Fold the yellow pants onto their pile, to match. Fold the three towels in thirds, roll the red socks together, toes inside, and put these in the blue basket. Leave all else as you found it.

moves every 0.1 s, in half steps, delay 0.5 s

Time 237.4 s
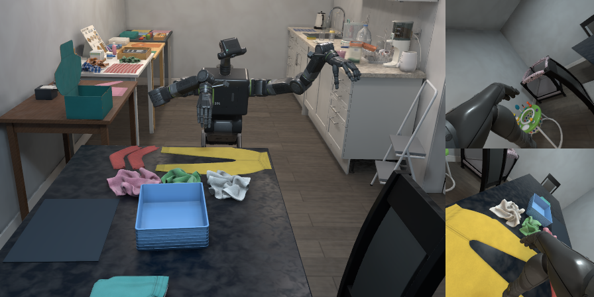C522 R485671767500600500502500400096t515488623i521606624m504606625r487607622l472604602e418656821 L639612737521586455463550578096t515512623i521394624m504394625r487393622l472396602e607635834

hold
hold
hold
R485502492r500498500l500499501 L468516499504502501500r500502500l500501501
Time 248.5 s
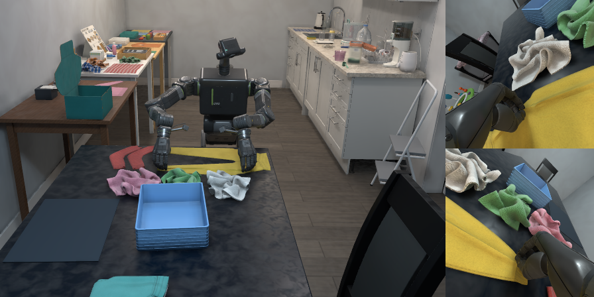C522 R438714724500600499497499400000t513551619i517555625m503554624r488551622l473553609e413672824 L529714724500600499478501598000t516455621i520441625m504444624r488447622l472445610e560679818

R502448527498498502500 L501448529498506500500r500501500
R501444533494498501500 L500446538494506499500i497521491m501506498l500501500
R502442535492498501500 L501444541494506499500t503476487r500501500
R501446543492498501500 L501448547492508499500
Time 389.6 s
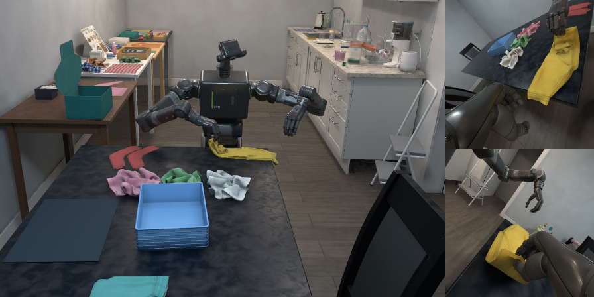C522 R494696780528596500596472499001t517542622i521559626m504558625r488553622l472554609e401690821 L591687781494600500559504581036t515478624i521427626m504427625r487427622l472426609e640675861

R577468502499502516500i499484494 L523504496507466509500t500503500i500497500m500497500r500497500l500498500
R575472502499502516500l500499500 L523504496507466509500
R577486502499502516500 L523506496507464509500t500503500i500498500m500498500r500497500l500498500
R579512503499502516500 L519506497507466509500t500502500
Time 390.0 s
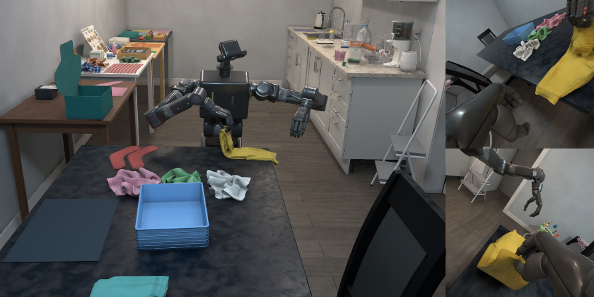C522 R510683780517599501599483499001t517542622i521559626m504557625r488552622l472554609e415679807 L596688780487599500538505593041t515481624i521425626m504425625r487425622l472423610e642670867

R581534503499500518500e585478489 L513508496507466509500t500502500i500498500m500498500r500498500l500497500
R581542501499500518500e588482494 L513510496509466509500m500498500
R577544500497500516500e585486500 L511510496509466509500t500503500i500497500m500497500r500498500l500497500
R570554503498500514500e577484502 L511510496509466509500
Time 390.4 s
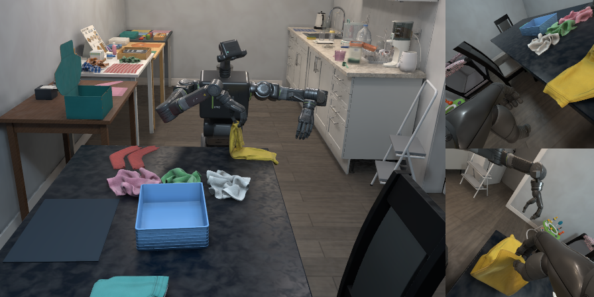C522 R525677780505600501600495498001t517542623i522559626m504557625r488552622l472554609e432668799 L601690779480598500514503599047t515484624i521422626m504422625r487422622l472420610e643665872

R562558502498500514500e566474505 L511510496509468509500t500503500i500497500m500497500r500497500l500498500
R561560502500500514500e567468509 L511510498511468510500
R559558501500500512500e573468512 L511510498513468510500t500502500i500497500m500497500r500497500l500498500
R554556503498500512500e574476516 L510508500513466510500
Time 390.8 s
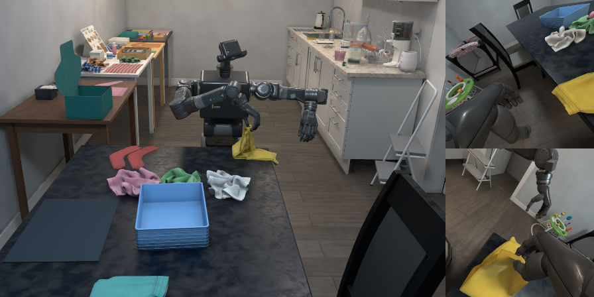C522 R541684780492600501600508498001t517541623i522558626m504557625r488552622l472553609e449663796 L604692777473596500490497599051t515486624i521421626m504420625r487420622l472417610e643663874

R548556502498500512500e572496520 L506510501513468510500t500503500i500497500m500498500r500497500l500497500
R546556501498500510500 L504510501513468508500
R536544502501500508500 L502508502511476508500m500499500
R518522503499500504500 L502502502506486503500
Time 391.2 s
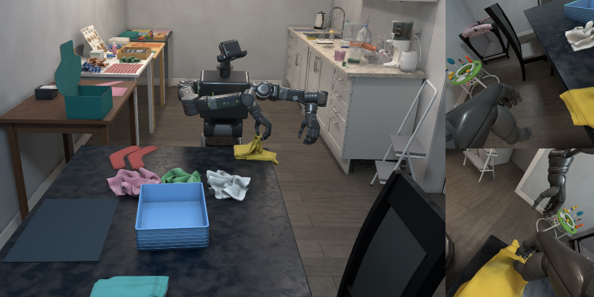C522 R554696780481598501598519498001t517541623i522558626m504557625r488552622l472553609e463658797 L607694776466594499468489594057t515489624i521417626m504417625r487417622l472415610e643666872

R504504503
hold
hold
hold
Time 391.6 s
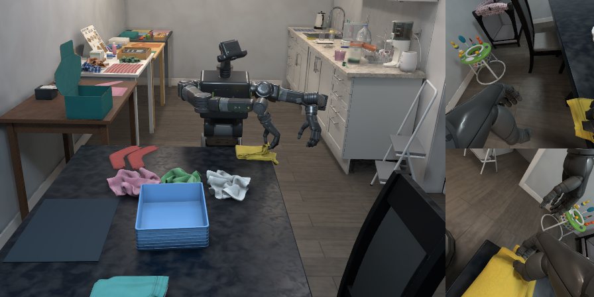C522 R564707780474596500596526498001t517541623i522558626m504557625r488552622l472553609e478657801 L608697776460592500449478583062t514491624i521414626m504415625r487414622l472411609e642670869

hold
hold
L496496501
hold
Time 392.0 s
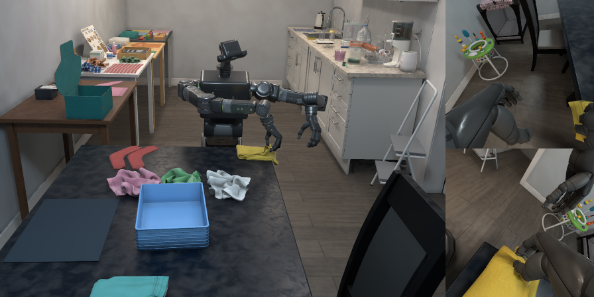C522 R565709780472596500596528498001t517541623i522558626m504557625r488552622l472553609e482658803 L608697776459591499446477581063t514492624i521414626m504415625r487414622l472412610e642671868

hold
hold
hold
hold
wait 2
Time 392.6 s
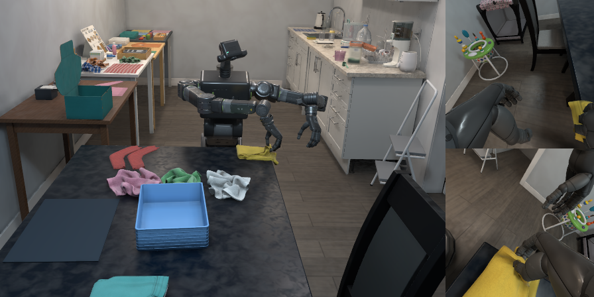C522 R565709780472596500596528498001t517541623i522558626m504557625r488552622l472553609e482658803 L608697776459591499446477581063t514492624i521414626m504415625r487414622l472412610e642671867

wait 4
R504498501499500496500 L500500502503494505500
R512498502500500490500 L500502502507486509500
R516498501500500488500 L500504502508482511500
R514498500500500488500 L500504502509482509500
R508498501499500492500t500513495i499488496m500496498r500501500l500502500 L500506502510484512500
Rt499501499i499496498m500500499r500505500l500506500 L500508502510484514500
Rt498493501i499501499m500503500r500507499l501507500 L500508500510484514500
R498496502r500507500l501506500 L502508500510484514500
Rt499489502i500506500m500507501r500509500l500507500 L500508500510484516500
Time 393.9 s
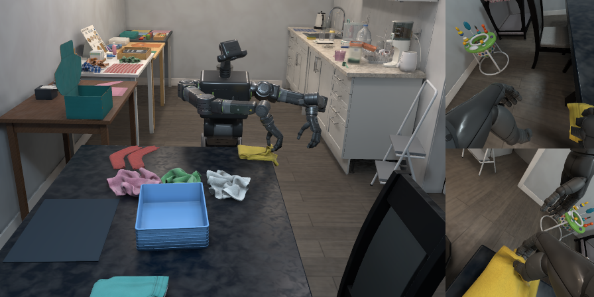C522 R568709780477597500597523498001t517541623i522558626m504557625r488552622l472553609e481659802 L608698776455589499442471576063t514492624i521414626m504415625r487414622l472412610e641672867

Ri500504500m500503500r500505500 L500508502510484516500
Rt500491501i500507500m500506500r500507500l500508500 L500508500510484514500
R497494504t500498500i500502500m500501500r500502500l500503500 L500508500512486514500
R498478502500500498500t500497499i500504500m500505500r500505500l500505500 L500510500512486516500
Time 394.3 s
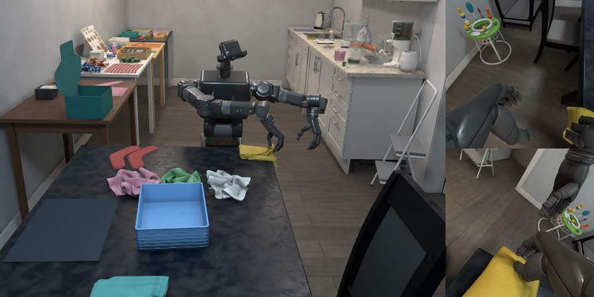C522 R569709780481598500598519498004t516539623i521558625m504558625r488556622l472558609e481660802 L608700776447585500437461567063t514492624i521414626m504415625r487414622l472412610e641674865

R498460502499500496500t500499500i500502500m500502500r500502500l500502500 L500510502513486518500
R498450502499500494500t500497500i500503500m500504500r500504500l500504500e500466498 L502510502513486520500
R495450503499500494500i500502500e492458499 L500510500513486520500t500501500m500499500r500499500l500499500
R476450500499506492500t500498500i500502500e463462490 L496512501513486518500
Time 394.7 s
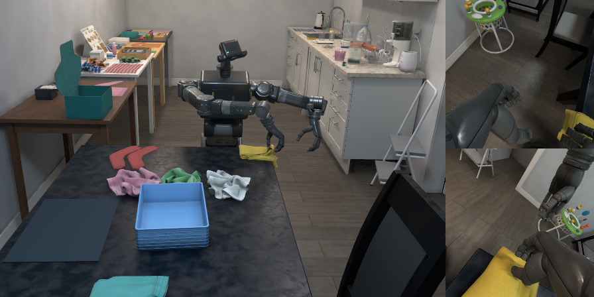C522 R569709780481598500598519498020t515529625i521563625m504563625r488564621l472565609e481660802 L609701776439579499435450556063t515492624i521414626m504415625r487414622l472412610e640675864

R453450501500510488500r500501500l500501500e432476481 L490512500514488516500t501502500i500499500m500498500
R436446496501514484500e412480478 L486512500516490517500r500499500
R436446498501514484500t500499500i500501500m500501500r500501500l500501500e413474486 L486510500516490517500t500502500i500498500m500498500r500498500l500498499
R437448500500514486500e416472492 L488512502514490516500t500501500
